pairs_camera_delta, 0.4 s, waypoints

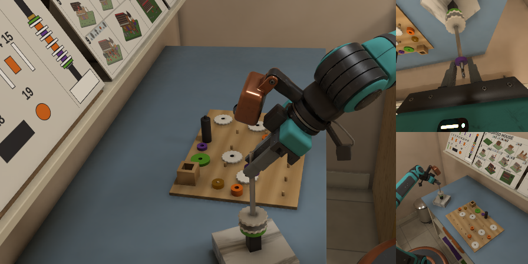R 94 56 866, -60 62 51, -17 53 -83, 27. Camera 1564, -7 -85 -52

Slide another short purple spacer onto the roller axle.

position x=+7 y=+34 z=+19 rotation rx=+3.3 ry=-11.7 rz=+18.3 grip=-3
